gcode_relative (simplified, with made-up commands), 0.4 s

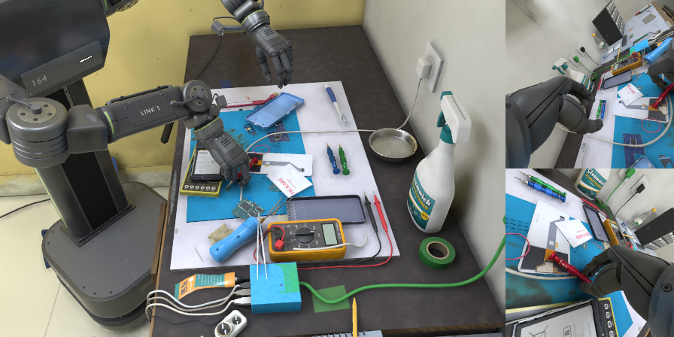R 527 129 18, 0 0 -100, 100 4 0, 14, tips 13 27 105, 20 49 106, 6 57 106, -8 34 55, -18 33 50. L 499 300 173, 26 -5 -97, -95 17 -26, 33, tips 13 -16 104, 20 -62 106, 5 -61 105, -8 -33 55, -18 -33 50. Camera 1048 -332 707, -51 51 -69, 73 68 -5

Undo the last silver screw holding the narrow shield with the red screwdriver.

T1 G91 G1 X0.0 Y0.0 Z0.0 A0.0 B0.0 C0.0 S0.0
T1 M100 (thumb) 1.4 15.6 -6.4
T1 M100 (index) -1.4 -7.8 -3.9
T1 M100 (middle) -1.0 -10.9 -4.3
T1 M100 (ring) 0.0 -0.1 -3.5
T1 M100 (little) 0.3 0.1 -1.9
T2 G91 G1 X0.0 Y0.0 Z0.0 A0.0 B0.0 C0.0 S32.4
